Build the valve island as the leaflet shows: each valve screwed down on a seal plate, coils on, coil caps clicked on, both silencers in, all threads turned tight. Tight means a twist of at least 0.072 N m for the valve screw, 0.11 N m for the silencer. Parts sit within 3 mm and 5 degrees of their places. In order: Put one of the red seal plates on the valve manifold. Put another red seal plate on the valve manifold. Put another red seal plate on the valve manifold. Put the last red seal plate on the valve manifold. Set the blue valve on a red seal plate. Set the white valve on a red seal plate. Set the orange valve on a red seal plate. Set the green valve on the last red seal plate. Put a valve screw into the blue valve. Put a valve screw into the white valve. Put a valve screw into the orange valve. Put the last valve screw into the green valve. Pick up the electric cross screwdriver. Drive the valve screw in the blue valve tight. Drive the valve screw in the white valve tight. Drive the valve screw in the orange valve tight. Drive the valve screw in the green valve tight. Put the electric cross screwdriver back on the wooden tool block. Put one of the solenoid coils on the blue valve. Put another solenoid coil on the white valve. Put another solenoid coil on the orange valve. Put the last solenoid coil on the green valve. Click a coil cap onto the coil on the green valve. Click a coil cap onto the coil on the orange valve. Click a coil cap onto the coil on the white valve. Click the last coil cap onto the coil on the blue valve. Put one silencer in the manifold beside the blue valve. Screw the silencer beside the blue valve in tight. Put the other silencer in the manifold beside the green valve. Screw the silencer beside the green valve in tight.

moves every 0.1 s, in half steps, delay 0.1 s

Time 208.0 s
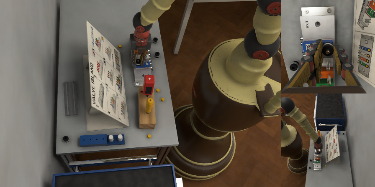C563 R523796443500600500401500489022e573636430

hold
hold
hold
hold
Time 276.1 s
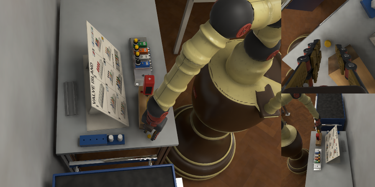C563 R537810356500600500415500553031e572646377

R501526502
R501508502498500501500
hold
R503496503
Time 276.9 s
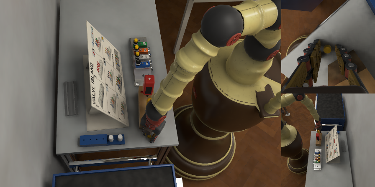C563 R536816356500600500416500554031e570649376

hold
hold
hold
hold
R501476502498500501492
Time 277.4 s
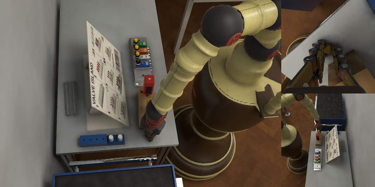C563 R536816356500600500416500554015e570649376

R501450502
R497422505500498500500
R490408513
R469412531500492500500
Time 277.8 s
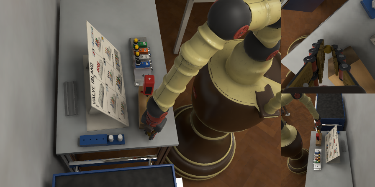C563 R536804357499600500415500553015e578639381

R445428550500488500500
R431440562500486497500
R425446567502484499500
R429450571503482500500
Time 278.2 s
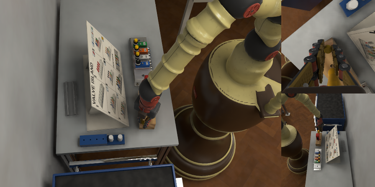C563 R526791365500600499412501547015e578634389

R436452576501482502500
R442454581501482502500
R449456589501482502500
R458460594503480500500
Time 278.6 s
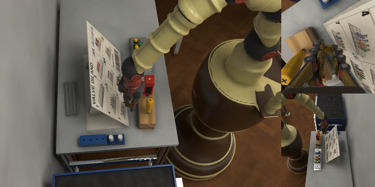C563 R510780383500600499406500533015e577630401

R472462601503478500500
R487466604503478500500
R502470607501478502500
R521478607501478502500
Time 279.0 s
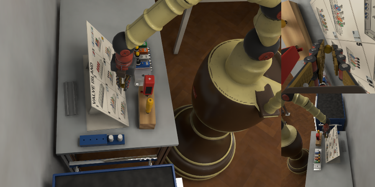C563 R505774401500600499402500520015e577628408

R535484606503480500500
R544494604503480500500
R550504599502480499500
R553520593502482499500
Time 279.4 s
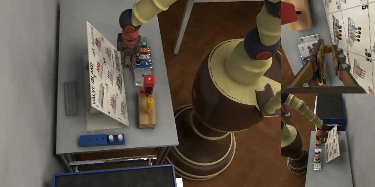C563 R511770423499600499400499504015e583625418

R551536585502484499500
R542556567503488500500
R531568547503492500500
R519562523
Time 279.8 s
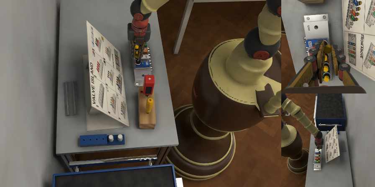C563 R520778441500600498400499493015e584626426

R508542506503498500500
R504520499
hold
R504498499500500500500
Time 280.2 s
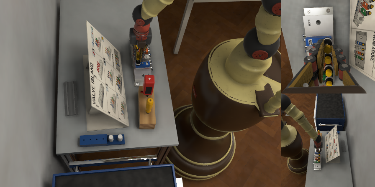C563 R522788444500600500400500491015e579631429

R503496500
hold
hold
hold
